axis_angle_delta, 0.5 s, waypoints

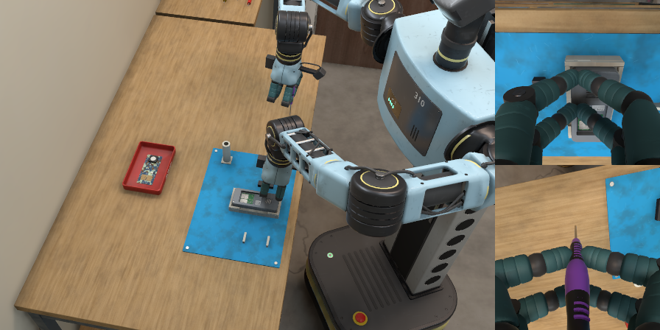R 315 -221 151, 4 2 -100, 63 78 4, 3, tips 18 -10 107, 19 9 107, -19 5 109, -19 -5 109. L 409 -36 43, 9 -5 -100, 49 87 0, 0, tips 19 6 131, 19 -5 131, -19 -6 131, -19 5 131. Base. Camera 707 680 1135, -19 -59 -79, -95 31 0

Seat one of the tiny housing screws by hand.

right position: 0.1 0.0 0.0; gripper: 0.0; thumb: -0.1 0.9 -0.7; index: 0.7 -1.5 -1.4; middle: 0.0 -1.7 -1.7; ring: 0.0 1.7 -1.7
left position: 0.0 0.0 -0.4; rotation: -0.78 -0.62 -0.07 0.1; thumb: 0.0 -1.2 -0.6; index: 0.0 2.0 -1.1; middle: 0.0 1.8 -1.0; ring: 0.0 -1.7 -1.0
base: 0.0 0.0 0.0
